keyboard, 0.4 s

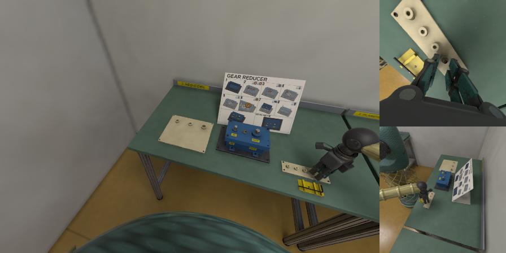R 578 636 331, 0 100 0, 95 -1 32, 24. Base. Camera 669, 0 72 70, 100 0 0

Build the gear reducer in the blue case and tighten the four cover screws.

> d1 f1 x24
